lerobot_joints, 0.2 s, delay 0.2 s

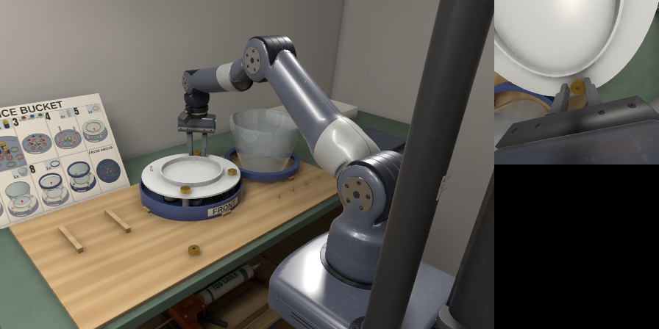R joints 7 66 39 0 75 -140, 693 -72 98, 0 0 -100, 72 69 0, 31. Torso joints 549. Base. Camera -206 607 583, 64 -64 -42, -69 -72 4
{"j1.pos": 6.5, "j2.pos": 66.0, "j3.pos": 39.1, "j4.pos": 0.1, "j5.pos": 75.1, "j6.pos": -140.4, "grip.pos": 28, "t1.pos": 548.8, "forward.pos": 0.0, "left.pos": 0.0, "turn_left.pos": 0.0}

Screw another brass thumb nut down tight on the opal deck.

{"j1.pos": 6.7, "j2.pos": 66.2, "j3.pos": 38.8, "j4.pos": 0.3, "j5.pos": 75.4, "j6.pos": -169.2, "grip.pos": 0, "t1.pos": 548.8, "forward.pos": -0.1, "left.pos": 0.0, "turn_left.pos": 0.0}
